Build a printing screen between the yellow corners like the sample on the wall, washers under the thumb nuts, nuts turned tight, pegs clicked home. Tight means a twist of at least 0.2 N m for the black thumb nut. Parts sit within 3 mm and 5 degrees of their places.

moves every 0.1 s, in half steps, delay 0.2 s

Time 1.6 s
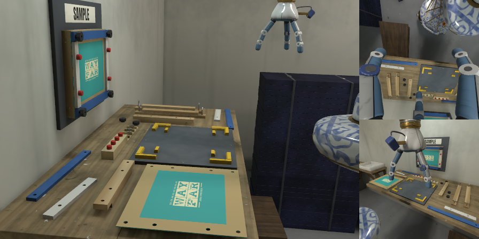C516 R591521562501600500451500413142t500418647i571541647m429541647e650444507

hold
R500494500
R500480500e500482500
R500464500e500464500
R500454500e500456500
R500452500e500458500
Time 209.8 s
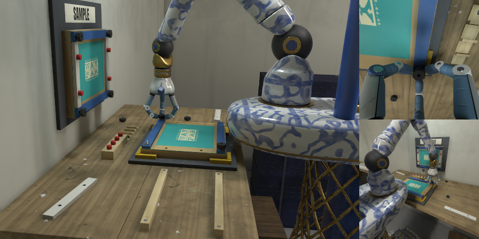C516 R488586553500600501409500541029t500478632i519511632m480511632e525455526

R502500500500388498500
R502500500500386500500
R502500500500386500500
R502500498500388500500
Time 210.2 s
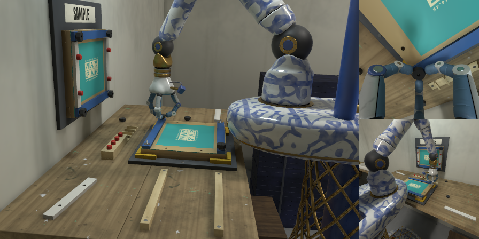C516 R488586553501600500409500458029t500478632i519511632m480511632e529455533

R502500500500388500500
R502500500500388500500e515506531
R500498500500388500500
R500498502500388500500
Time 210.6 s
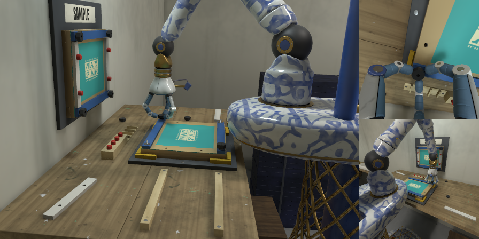C516 R488586553500600500474500404029t500478632i519511632m480511632e533456541

R502500502500388498500
R502500500500388498500
R500500500500388500500
R500500502498390500500
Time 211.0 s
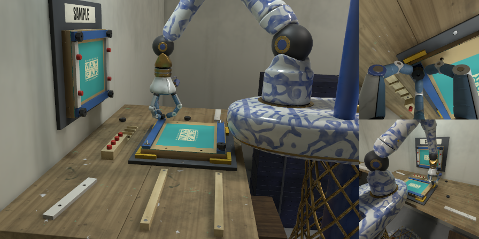C516 R489586553501600499556499417029t500478632i519511632m480511632e536458548

R500500502498408500500
R500500502500432500500e517516531
R500498500500462500500
hold
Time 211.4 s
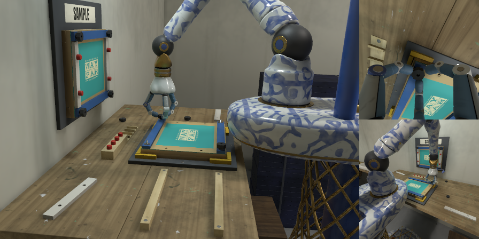C516 R488586553501600499598498481029t500478632i519511632m480511632e541461556

R500500500
hold
Rt500503500i498499500m502499500
R500500500500502500500t500505500i496498500m504498500e503502505
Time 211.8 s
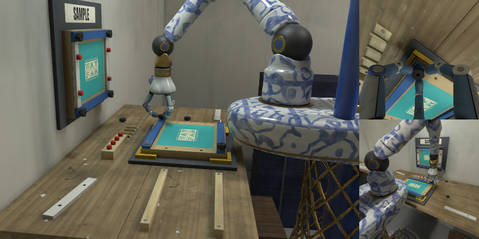C516 R488586553501600499600499498029t500478632i519511632m480511632e542462559

R500500500500506500500e506504509
R500500500500512500500t500499500i496498500m504498500e506506509
R502500500500524500500t500500499i498499499m502499499
R502500500500548500500t500504497i494497496m506496496
